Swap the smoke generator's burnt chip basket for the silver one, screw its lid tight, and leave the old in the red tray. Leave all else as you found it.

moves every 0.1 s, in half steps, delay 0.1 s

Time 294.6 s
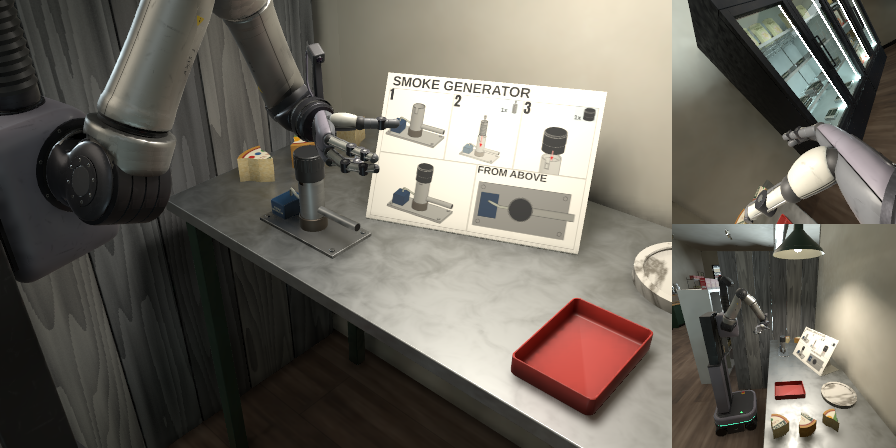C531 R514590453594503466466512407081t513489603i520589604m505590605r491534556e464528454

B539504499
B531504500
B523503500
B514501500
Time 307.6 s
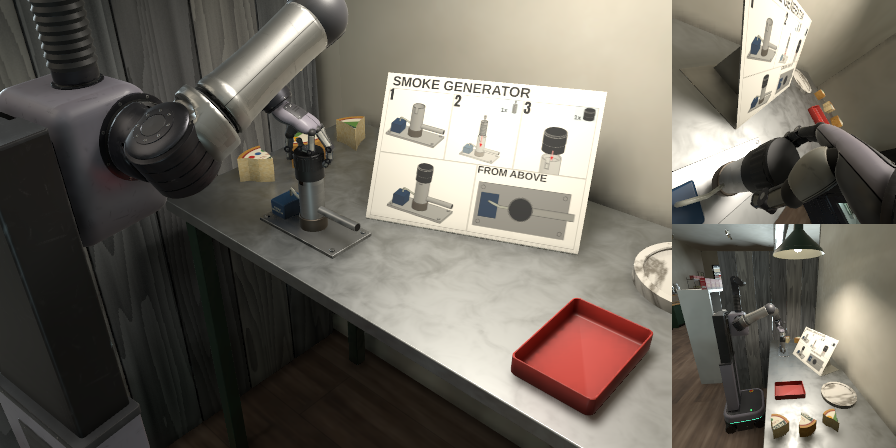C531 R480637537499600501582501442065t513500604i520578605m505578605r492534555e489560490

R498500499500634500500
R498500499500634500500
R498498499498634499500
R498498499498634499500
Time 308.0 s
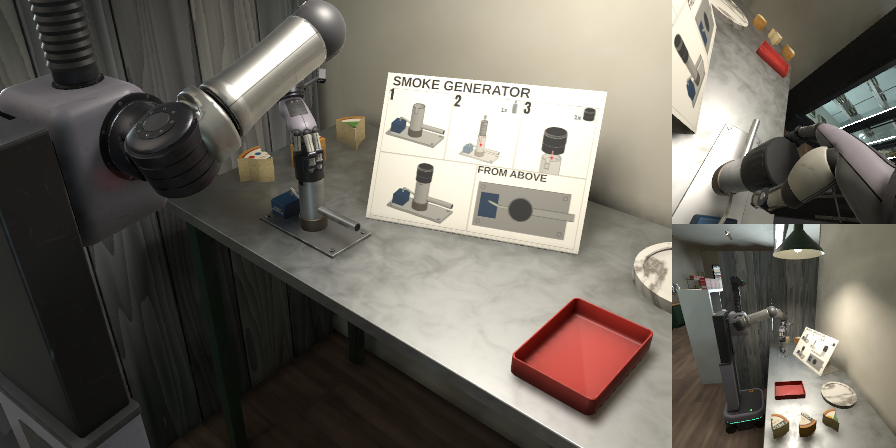C531 R480637538500600501517501401065t513500604i520578605m505578605r492534555e489566494

R498498499498634499500
R498498499500634500500
R498498499500634500500
R499498497500634500500e552506433
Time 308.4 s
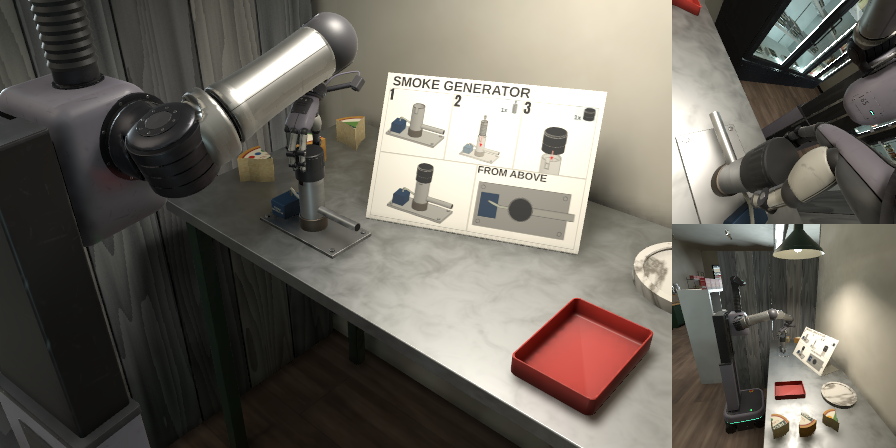C531 R480637538501600501442501418065t513500604i520578605m505578605r492534555e495569489

R499498497500634500500e557506418
R498498499500634500500e561516402
R498496499500634500500
R498496499499634502500
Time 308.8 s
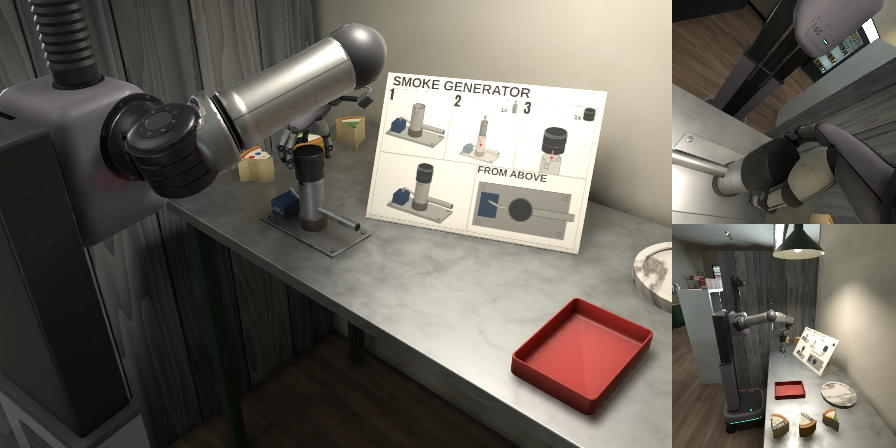C531 R480637537501600500401501483065t513500604i520578605m505578605r492534555e504571475

R498496499502636501500
R496498498502636501500
R496498500502626501500
R496496500501608503500
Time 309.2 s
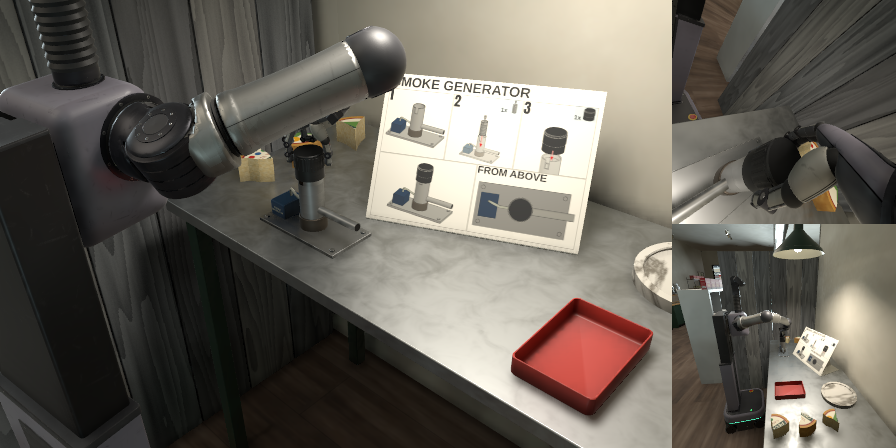C531 R480637537501600499418502557065t513500604i520578605m505578605r492534555e508565459

R496496500501578503500
R497496501502544501500
hold
R497500501500506500500
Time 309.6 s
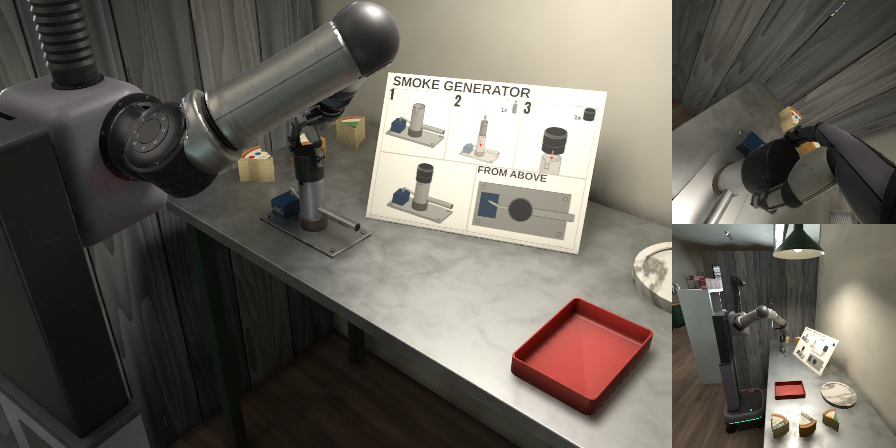C531 R480636537500600500442500582065t513500604i520578605m505578605r492534555e505557456

Rt500506500i500496500m500495500
hold
Rt500506500i500496500m500495500
R498498499t500506500i500496500m500495500
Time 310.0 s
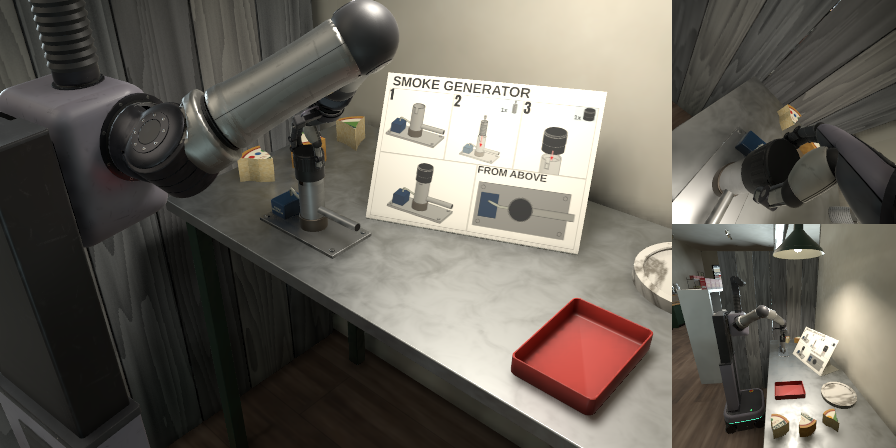C531 R480637537500600500443500582055t513506604i520573605m505573605r492534555e505557456

Rt500501500i500496500m500498500
Ri500496500m501500500
Rt500510500i499496500m500495500
Rt502529496i499488499m500486498r500500498
Rt504544487i498479497m499478495
Rt504546484i498477496m500477493r500500497
R497500501500486500500t504546483i497475496m500475493
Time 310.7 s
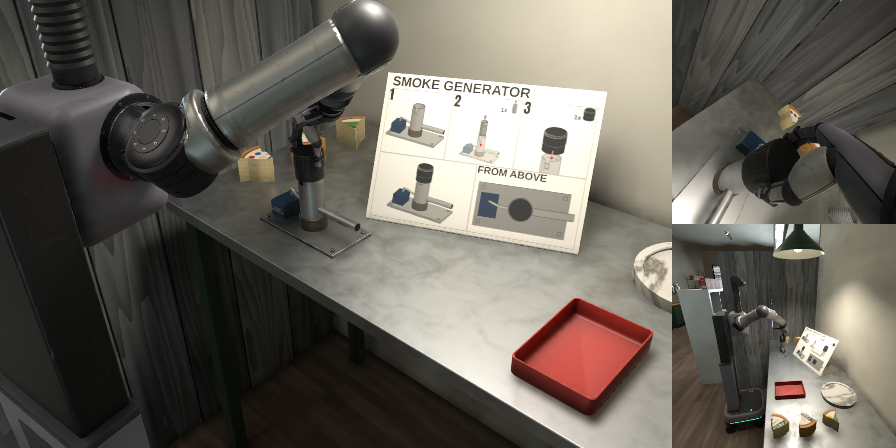C531 R480637537500600499443500582050t513509605i521572605m504572605r492534554e505557456

R497500503500460500500r500500498
R497500503500428500500r500500498
R497500503500398500500r500500498
R497498501500378500500
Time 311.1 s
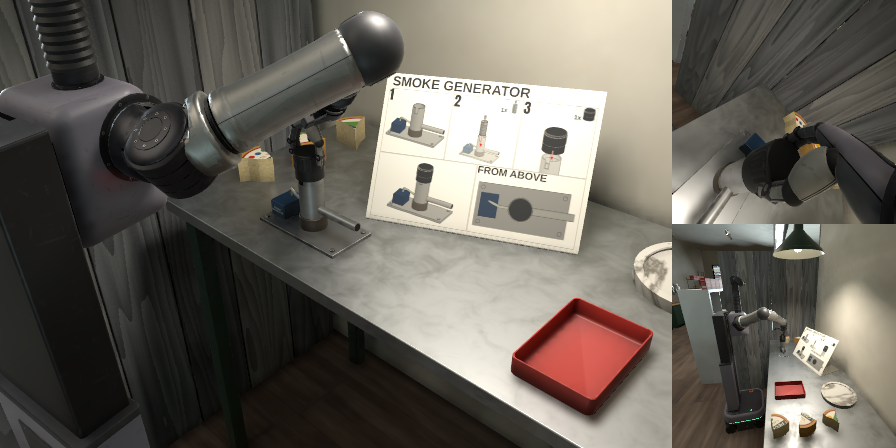C531 R480637537501600499424501565050t513509605i520572605m504572605r492534551e508565458

R495498502500368500500i498475495r500500498
R495498502499364502500
R495500502499364502500
R496498500499364502500r500501499
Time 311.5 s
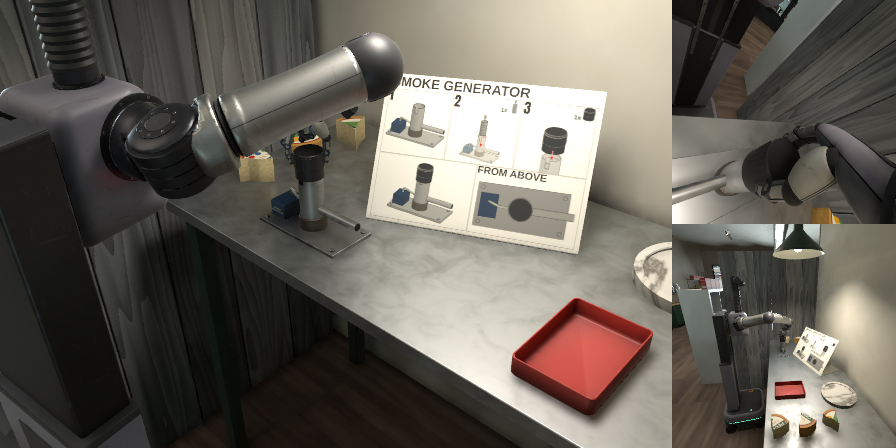C531 R481637537501600500400501496050t513509605i521571605m504572605r492534549e505572473

R494498499500364500500
R494498499500364500500
R494498499500364500500r500501499
R494498499498364499500
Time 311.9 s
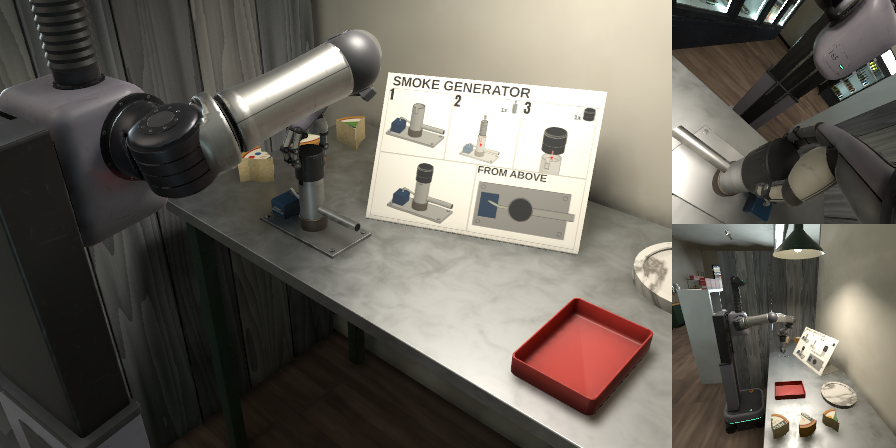C531 R481636538500600501432501426050t513509605i521571605m504572605r492535548e498574487

R494498499498364499500e450466546
R494498499498362499500e448446536
R496498498498362499500
R496498498498362499500
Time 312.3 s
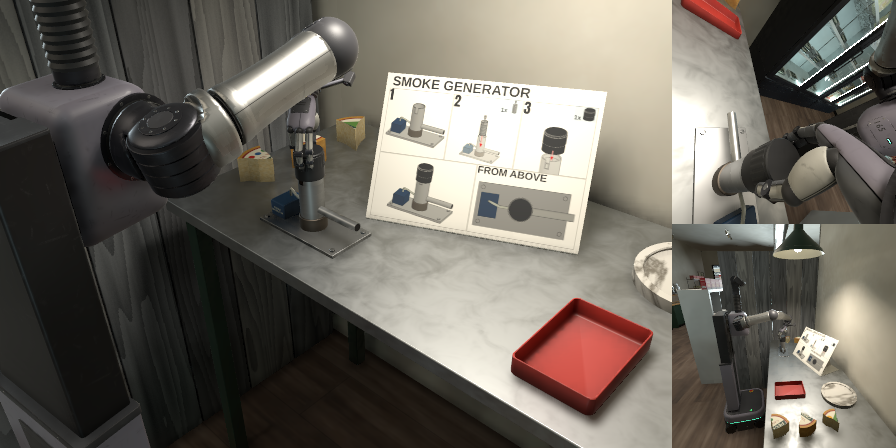C531 R480636538500600501504501400050t514509605i521571605m504571605r492536547e490567493

R497498497498364499500
R497498497501364498500
R497498497501364498500
R497498497500362500500
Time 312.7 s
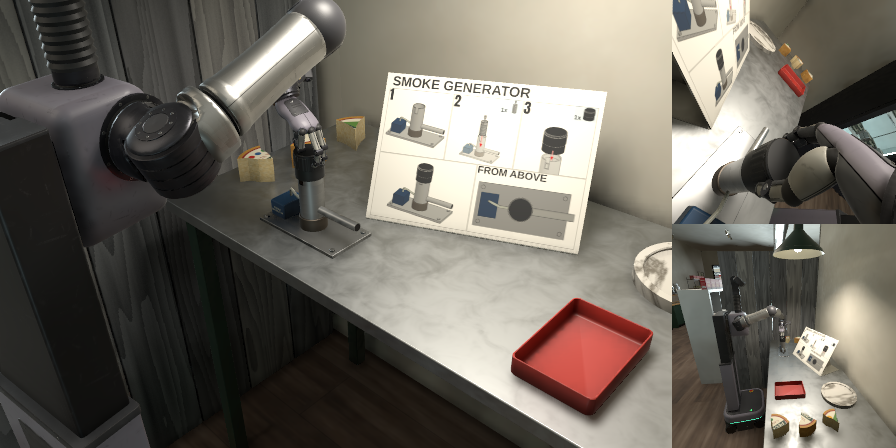C531 R480636538499600501574501432050t514509605i521571605m504571605r492536547e490560490

R499498497500362500500t502546482
R498498499500364500500
R498496499500364500500
R499496497500364500500
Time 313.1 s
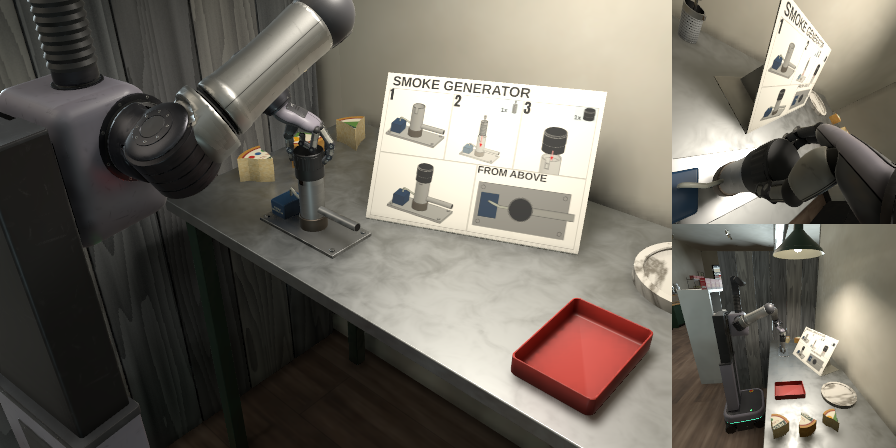C531 R480636538499600500600501504050t513509605i521571605m504571605r492536547e495555480

R499496497500362500500
R499496497501372498500
R499494497501390498500
R498494499503418499500
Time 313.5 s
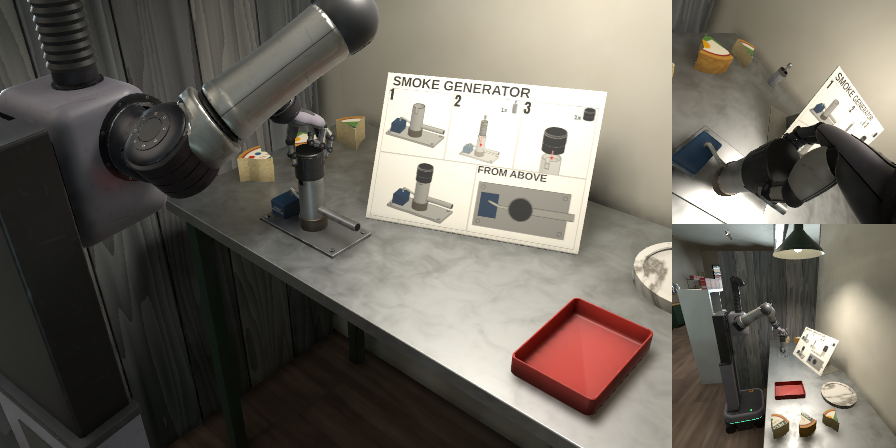C531 R480636538499600499569501572050t513509605i521571605m504571605r492536547e502555464

R498494499502452501500
hold
hold
hold
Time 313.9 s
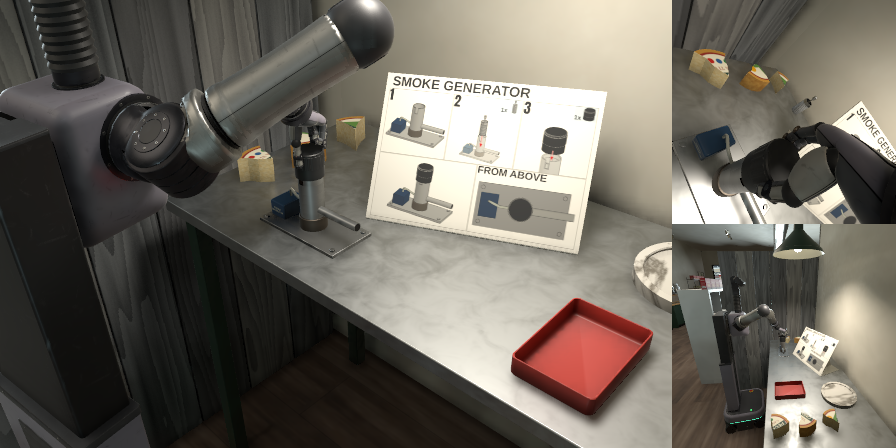C531 R480636537499600500547501588050t513509604i521571605m504572605r492536547e504556459

hold
Rt501536490i497482497m501481495
Rt500513499i499494500m501493499
Rt500499500i500501500m500501500
Rt500498500i500502500m499502500
Rt500498500i500503500m499503500
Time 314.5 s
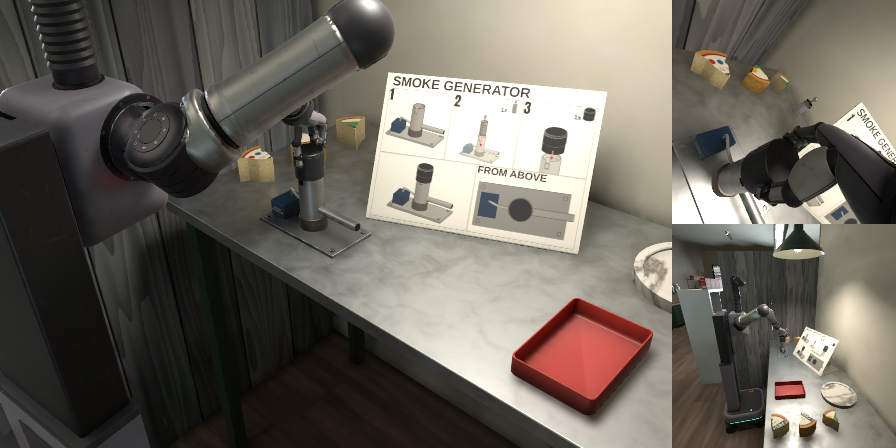C531 R480636538499600500546500589055t513506605i521573605m504573605r492536547e504556459

Rt500497499i500504500m500504500
Rt500490499i500510500m501509500r500499504
Rt500493500i499507500m501506500r500498505
Rt500497500i499501500m501501500r500498505
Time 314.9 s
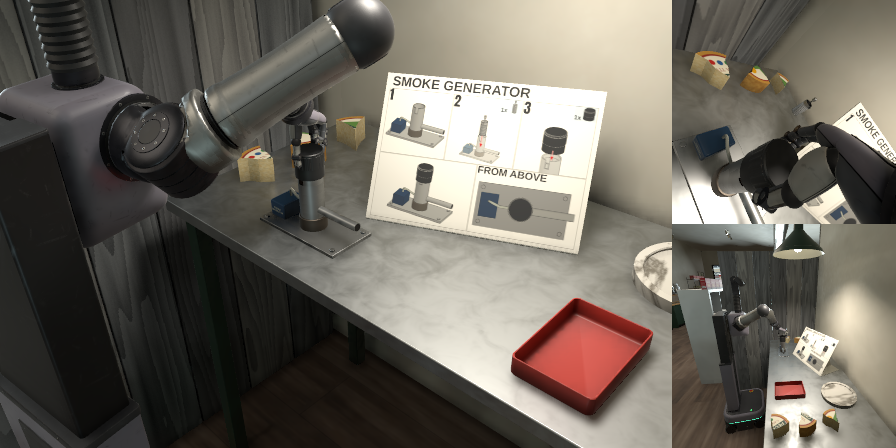C531 R480635537499600500546500589070t513498604i521582606m505581605r492534550e504556459

Ri499496500m500497500r500499504
Rt500502500r500500503
Rm500499500
R497500501500504500500
R497500501500526500500r500500501
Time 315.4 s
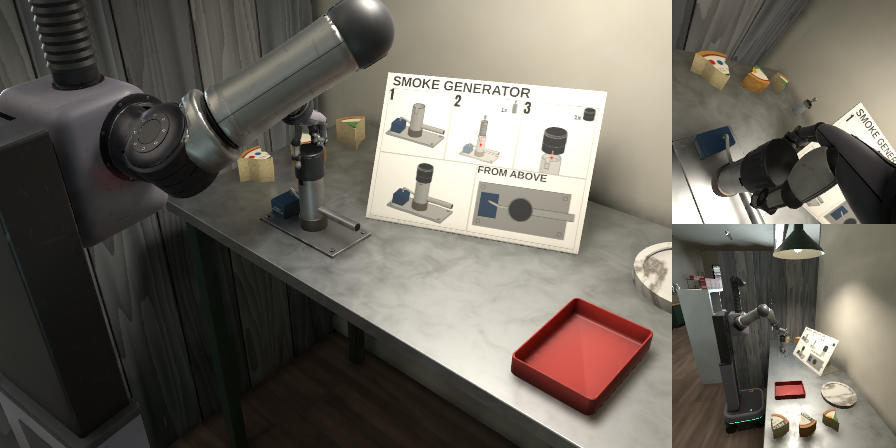C531 R480635537499600500546500589066t513499604i520578605m505578605r492534555e504556459

R497500501498554499500
R497500501498588499500
R497500501498612499500e463492593
R497500501501628498500
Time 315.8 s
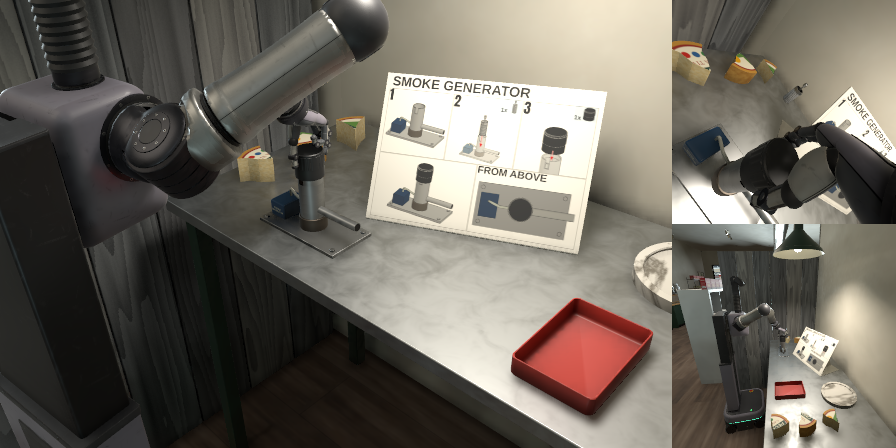C531 R480636537499600499573501568066t513500604i520578605m505578605r492534555e500554469

R497498501501632498500
R496498500501634498500
R496498500499634497500
R496500498498634499500
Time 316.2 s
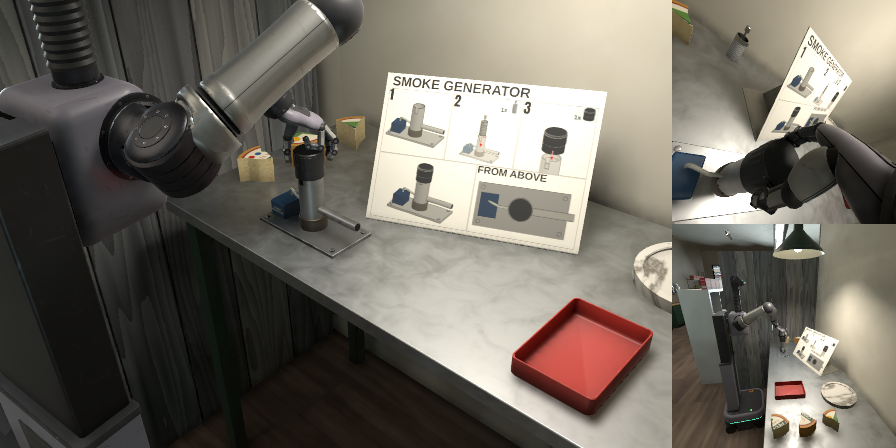C531 R480636538499600501600501498066t513500604i520578605m505578605r492534555e492556484

R496500498498634499500
R496500498500634500500
R496498498500634500500
R497498501498634499500
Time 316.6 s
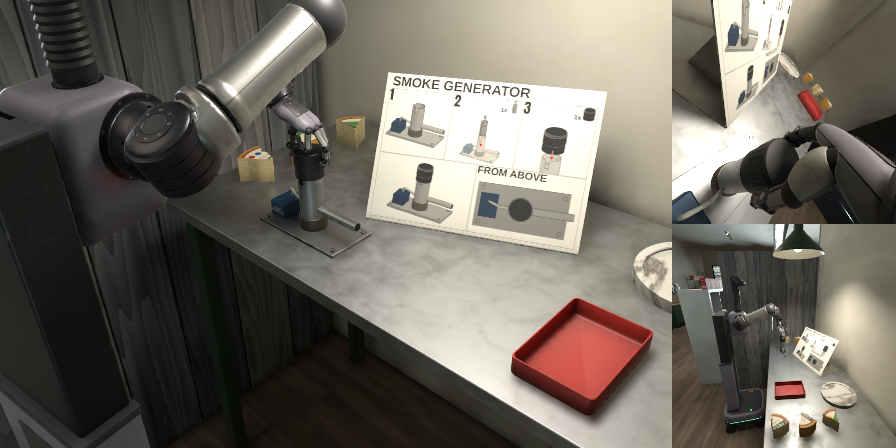C531 R480636537499600501569501427066t513500604i520578605m505578605r492534555e489562492

R498498499498634499500
R498500499498634499500
R498500499500634500500
R498500499500634500500
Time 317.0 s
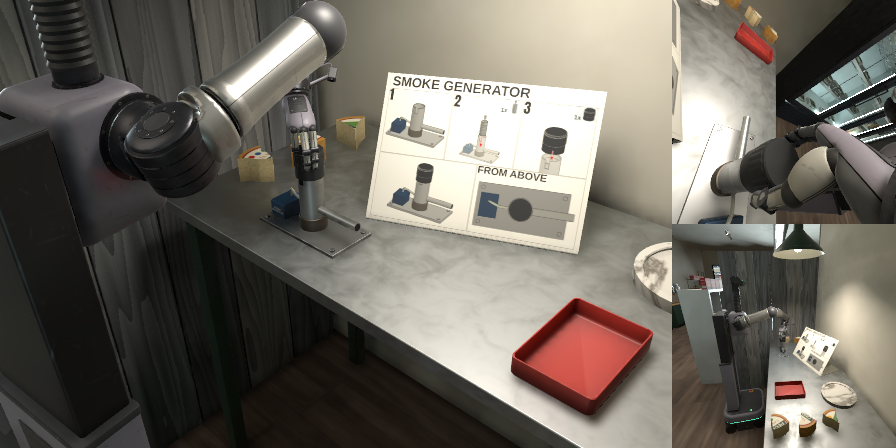C531 R480636537500600501497501400066t513500604i520578605m505578605r492534555e490567493

R498498499500634500500
R498498499498634499500
R498498499498634499500e557516427
R498498499500634500500e563520407
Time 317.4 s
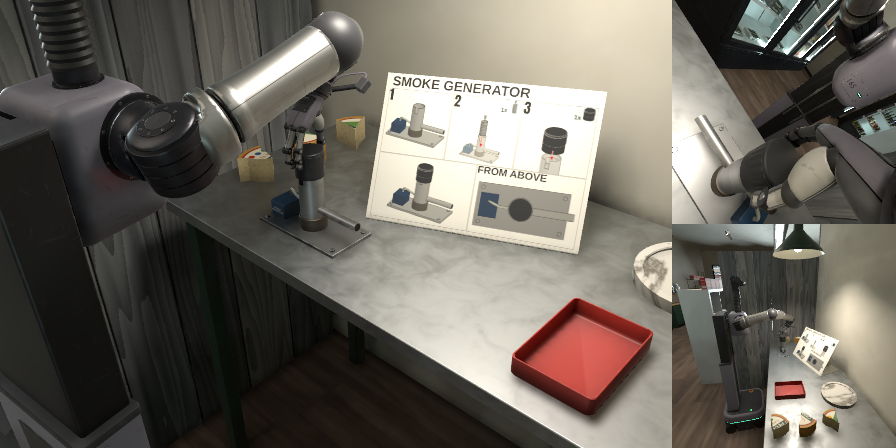C531 R480636538501600500428501431066t513500604i520578605m505578605r492534555e498569485

R498498499500634500500
R498498499502634501500
R496498498502636501500
R496498498502636501500
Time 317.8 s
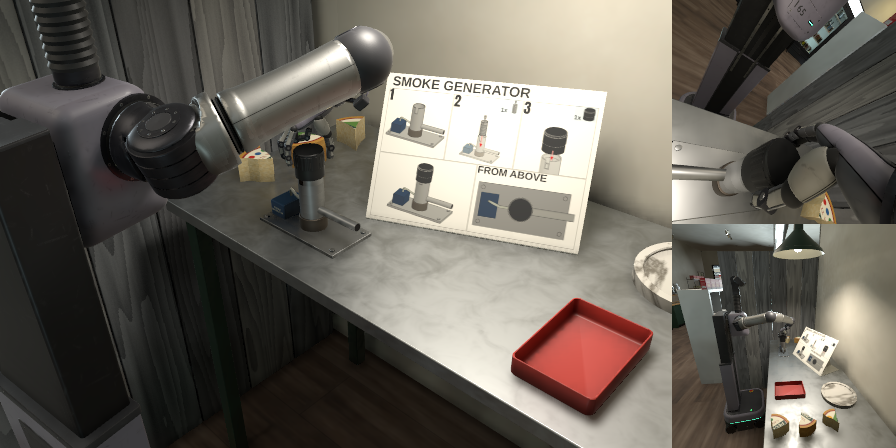C531 R480636538501600500400501502066t513500604i520578605m505578605r492534555e506569468

R496498498501632503500
R496496500501616503500
R496496500501596503500
R496496500502562501500
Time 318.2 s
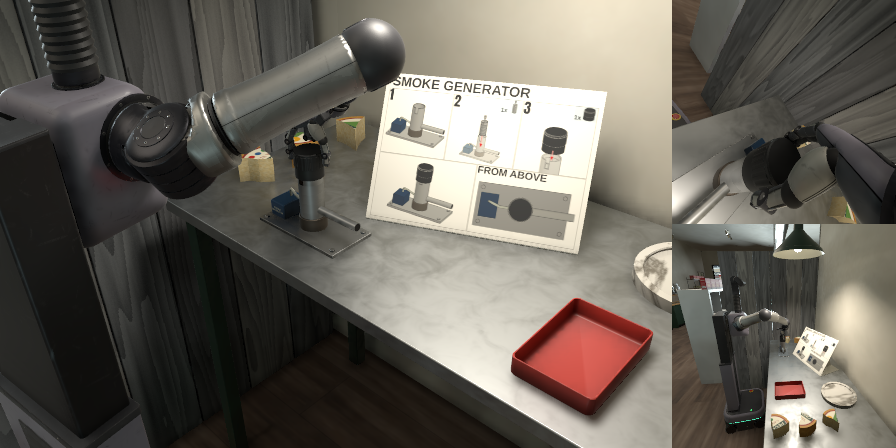C531 R480636537501600499428501569066t513500604i520578605m505578605r492534555e506560457

R497498501
hold
Rt499506500i500497500m500496500
Rt499507500i500496500m500495500
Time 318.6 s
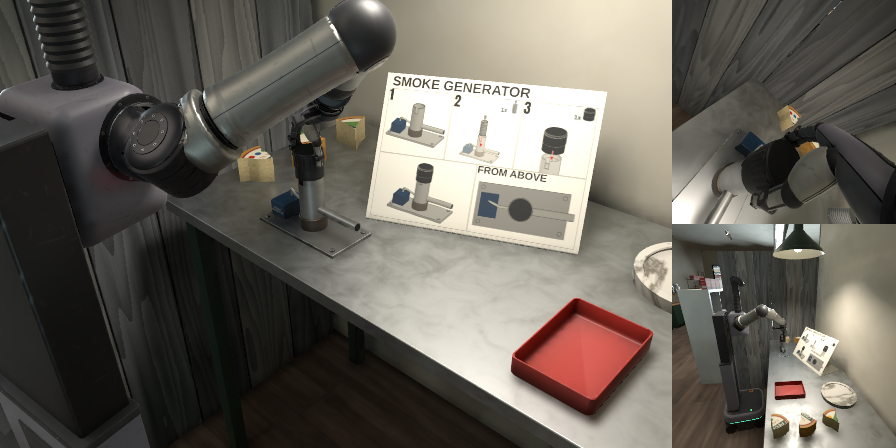C531 R480636537500600500443500582066t513500604i520578605m505578605r492534555e504556456

Rt500507500i500496500m500495500
Rt500506500i500496500m500495500
Rt500501500i500496500m500495500
Ri500501500m501500500
Rt501518499i499493500m500492499r500500499
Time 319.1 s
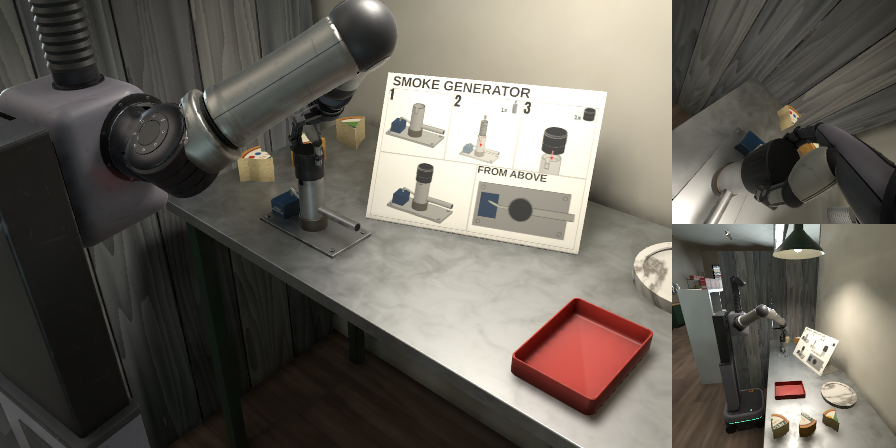C531 R480636537500600500443500582055t512505604i520573605m505573605r492534555e504556456

Rt503536492i499484498m500484496r500500497
R498498499500496500500t505548484i498476496m499477493
R496498500500474500500
R496498500500446500500t505546483i498475496m500476493r500500498
R496498500500412500500r500500498
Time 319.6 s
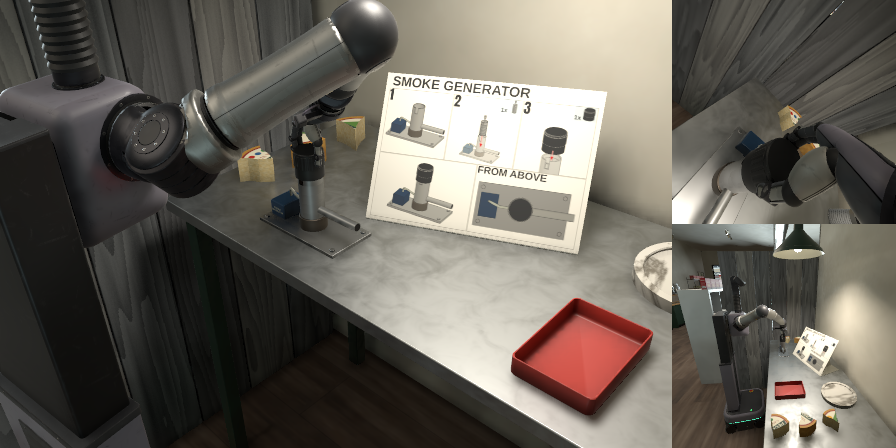C531 R480636537500600500437500577050t513509605i519572605m504571605r492534553e506560456

R496498500500388500500r500500498
R496498500500372500500
R496498500499366502500t504546482r500500498
R494498499499364502500
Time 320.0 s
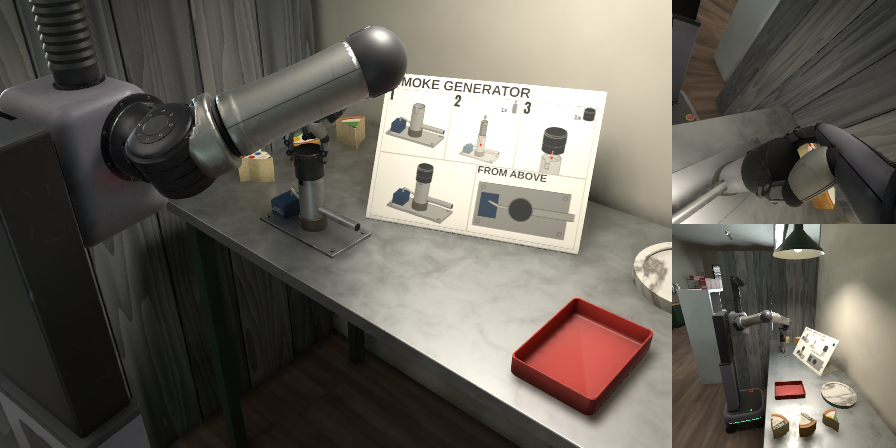C531 R481636537501600500403501525050t513509605i520572605m505572605r492534550e507569467

R494498499499364502500
R494498498500364500500r500501498
R494498498500364500500
R494498498500364500500
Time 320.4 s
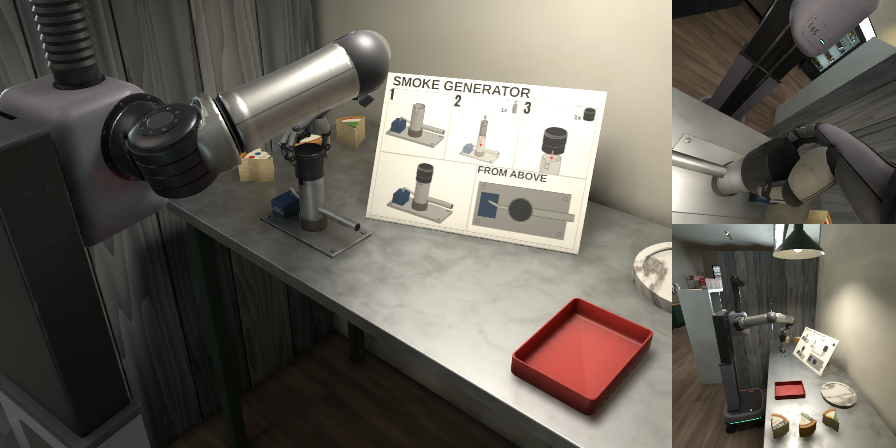C531 R480636538500600501414501449050t513509604i520572605m505571605r492534548e500573483

R494498498498366499500
R496498498499366497500r500501499e453478549
R496498498499364497500e450456540
R496498498501364498500e454444526
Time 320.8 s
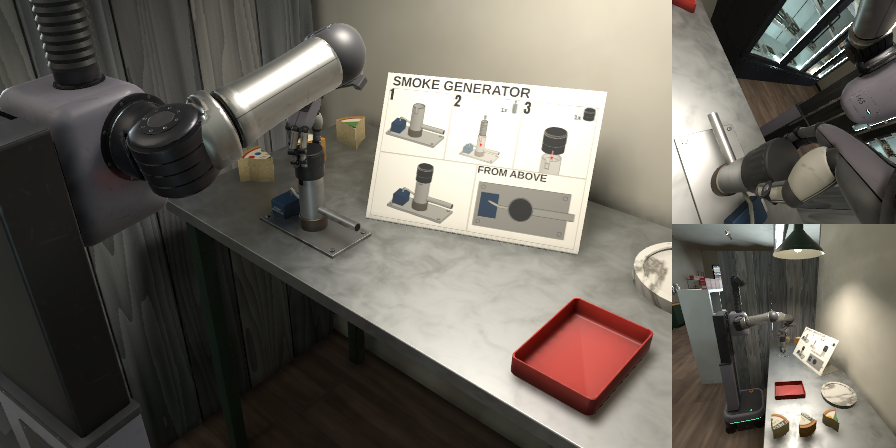C531 R480636538500600501475501403050t513509604i520571605m505571605r492535547e493570492

R497498497499364497500
R499498497499364497500
R499498497501364498500
R499498497500364500500
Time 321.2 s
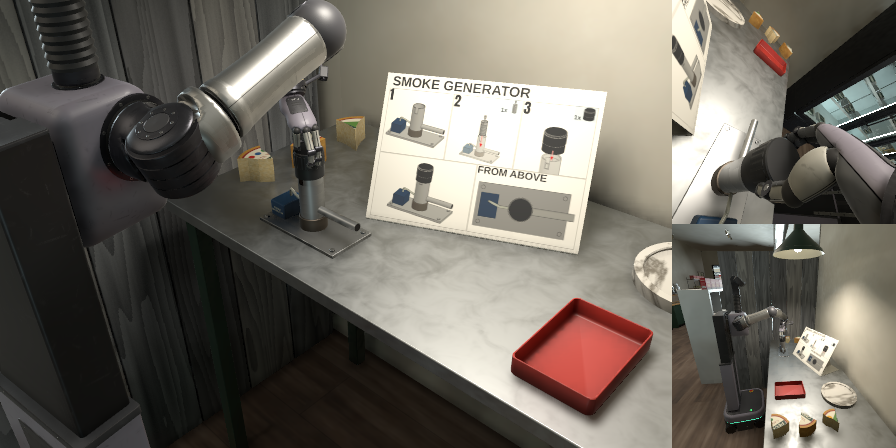C531 R480636538500600500551501414050t513509604i520572605m505571605r492536547e489562492

R499498497500364500500
R498498499500364500500
R498498499501364498500
R498496499500364500500
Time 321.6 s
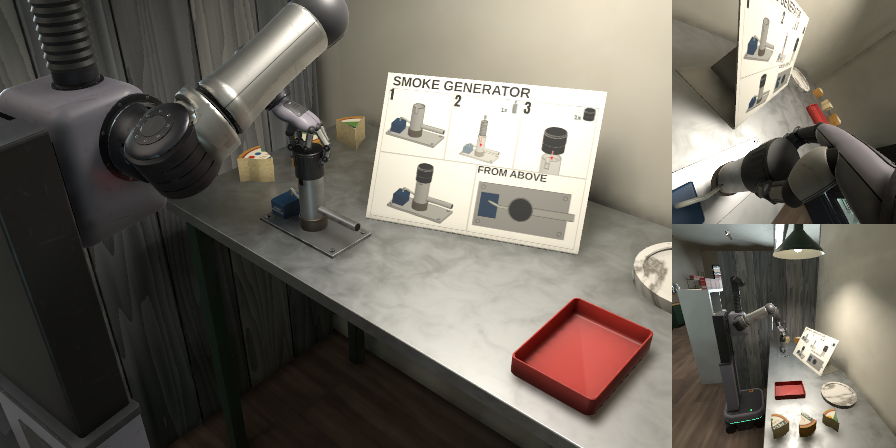C531 R480636538499600500597501476050t513509604i520572605m505571605r492536547e492556484

R498496499500364500500
R498496499500366500500
R498496499500368500500
R498494499500382500500
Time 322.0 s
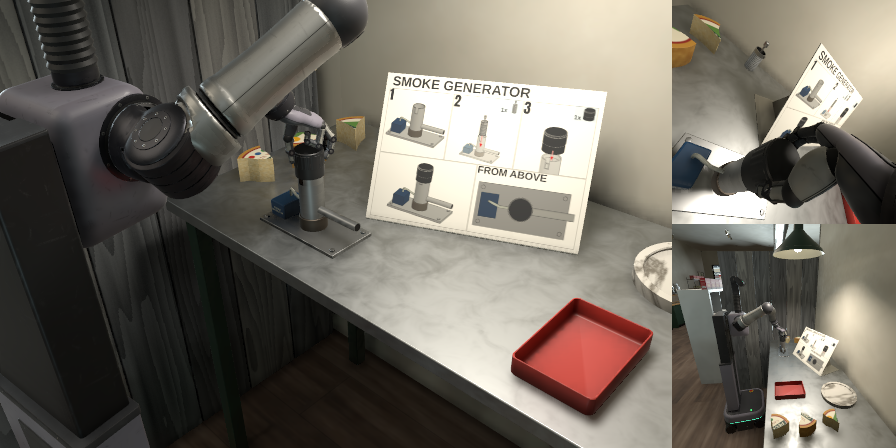C531 R480635537499600500586501552050t513509604i520572605m505571605r492536547e500554469

R497494501502404501500
R497494501502438501500
hold
hold
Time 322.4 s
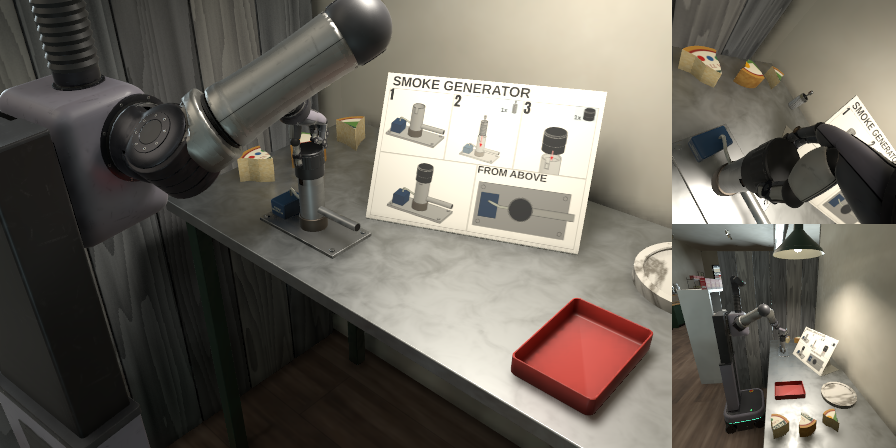C531 R480635537499600500548501587050t513509604i520572605m505571605r492536547e504556459

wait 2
Rt502537490i499481497m499482496
Rt500513499i500494500m500494499
Rt500499500i500501500m500501500
Rt500498500i500502500m501502500
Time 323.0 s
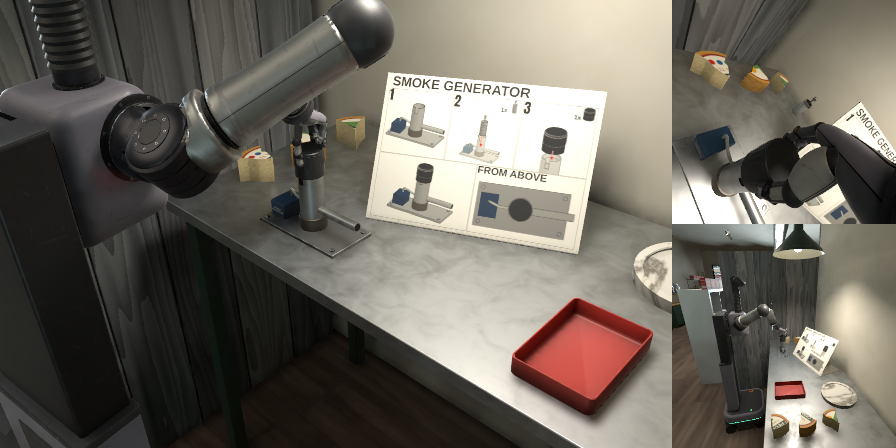C531 R480635537499600500547501588053t513507605i521572606m505572605r492536547e504556459

Rt500498499i500503500m500503500
Rt500497499i500504500m500504500
Rt500489499i500509500m500509500r500499504
Rt500492500i499506500m500506500r500499505
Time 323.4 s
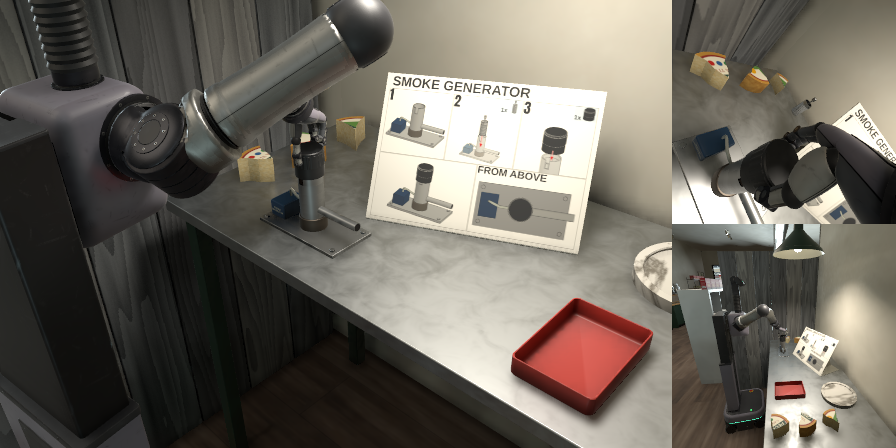C531 R480635537499600500547501588064t513502604i521578606m505578605r492535547e504556459

Rt500497501i499501500m500502500r500500506
Rt500502501i500497500m500497500r500499505
hold
Rt500502500r500499502
